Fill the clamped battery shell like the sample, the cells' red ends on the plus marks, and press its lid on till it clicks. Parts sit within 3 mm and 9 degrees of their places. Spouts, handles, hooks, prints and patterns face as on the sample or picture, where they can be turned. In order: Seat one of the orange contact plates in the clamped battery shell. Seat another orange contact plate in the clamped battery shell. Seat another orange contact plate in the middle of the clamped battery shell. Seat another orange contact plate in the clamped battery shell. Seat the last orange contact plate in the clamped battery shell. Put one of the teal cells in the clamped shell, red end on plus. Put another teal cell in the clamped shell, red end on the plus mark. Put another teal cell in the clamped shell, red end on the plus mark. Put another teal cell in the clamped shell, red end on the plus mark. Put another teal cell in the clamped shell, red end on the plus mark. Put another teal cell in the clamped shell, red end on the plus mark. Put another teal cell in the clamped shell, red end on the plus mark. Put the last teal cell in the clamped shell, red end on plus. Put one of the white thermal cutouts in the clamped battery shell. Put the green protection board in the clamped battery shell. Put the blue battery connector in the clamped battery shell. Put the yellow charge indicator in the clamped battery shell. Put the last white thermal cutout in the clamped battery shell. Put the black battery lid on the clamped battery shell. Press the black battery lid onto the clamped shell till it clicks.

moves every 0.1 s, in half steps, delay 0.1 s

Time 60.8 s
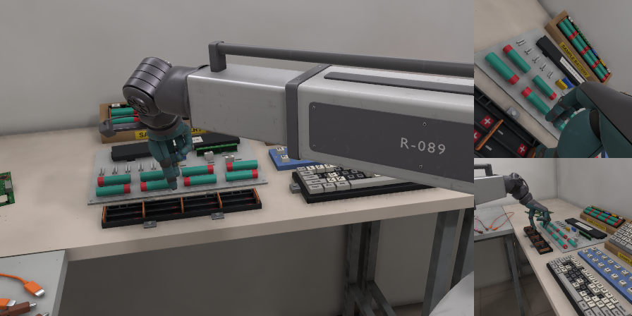C526 R461609459514599497482506598032t515522622i523570623m506570623r492531578l482532570e484557421

R426500521502500511500t500503500i501500500m500499500r499500500l500500501
R426502521503500514500t500504500i500499500m500499500
R426504521503500514500t500508498i500497499m500497499r500500497l501500498
R435508519504500512500t500501500i500501500m500502500r500501500l501501500
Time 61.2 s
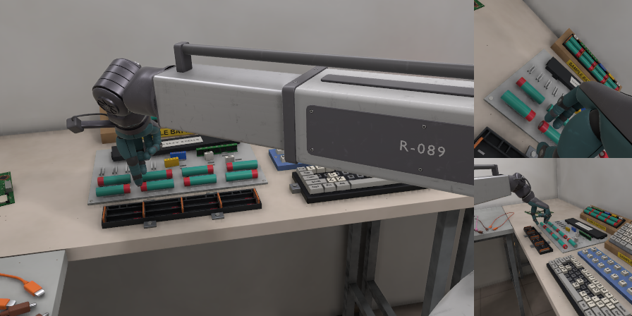C526 R443610464505600499482502598023t515528621i524566622m506566622r491531577l482532569e472559425

R443512517503500509500r500500501
R461514512503500507500m500503501r500500501
R478512507501500506500l500500501
R491508503
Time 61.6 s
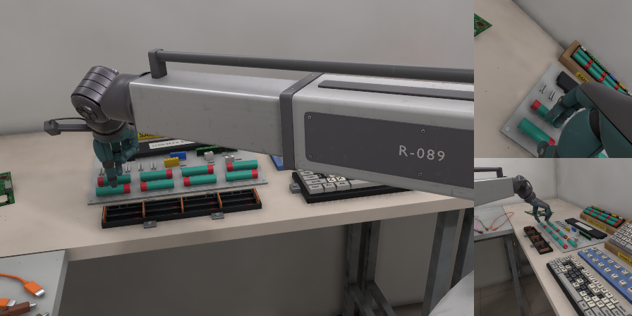C526 R435613466500600500482500598028t515526622i524569623m506569623r491532578l482532570e465562427

hold
hold
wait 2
R502506501
R502514501
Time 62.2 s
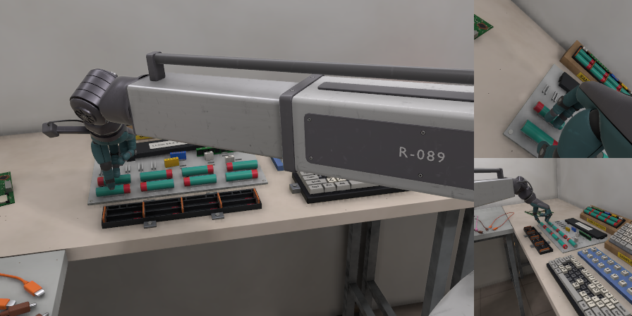C526 R435613466500600500482500598028t515526622i524569623m506569623r491531578l482532570e465562427

R502520501
R502520501
R502516501
R502512501
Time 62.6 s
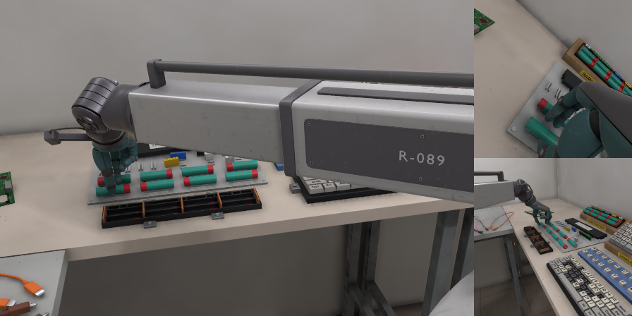C526 R435617466500600500482500598028t515526622i524569623m506569623r491531578l482532570e465566427

hold
R501502503
Rt500502500i500499500m500498500
Rt500505500i500495500m500495500
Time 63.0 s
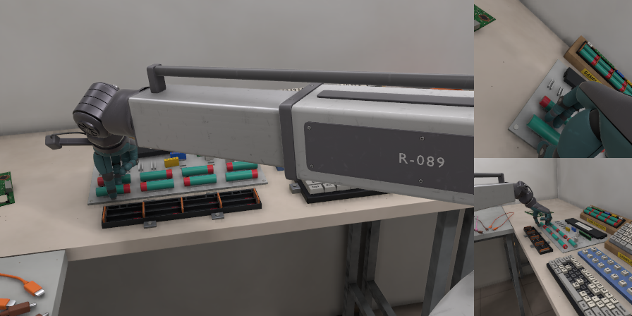C526 R435618466500600500482500598028t515526622i524569623m506569623r491531578l482532570e465567427

Rt500508500i500492500m500495500
Rt500504500i500495500m500495500
Rt500504500i500495499m500495500
Rt500499500i500499500m500499500
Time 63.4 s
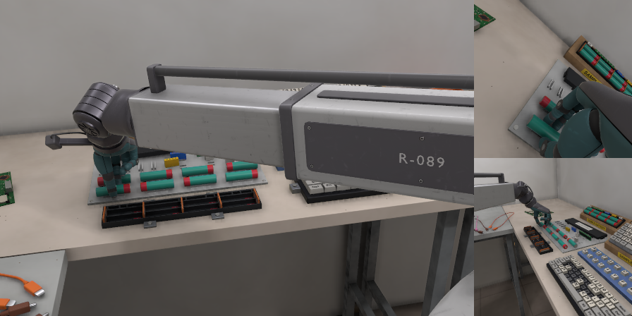C526 R435618466500600500482500598016t515531622i524562623m506563623r491531578l482532570e465567427

Rt500507498i499497500m500497499r500499498l501500499
Rt501514495i499494499m500495497r500499496l501499496
R502496501t502518493i498491498m499492496l502499496
R502484501t502516494r500499496l502499496
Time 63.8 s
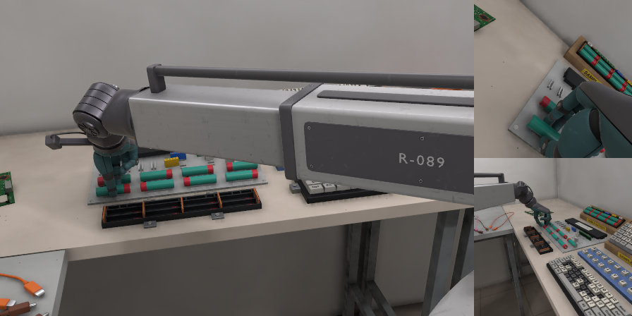C526 R435618466500600500482500598013t515533621i524562623m506562622r492531575l482531567e465566427

R503470499t502517494i499490498m499491497r500499496l502500496
R510468485r500499496l501499496
R519474464r500499496l501499496
R532488437i498492498r500499496l501499496
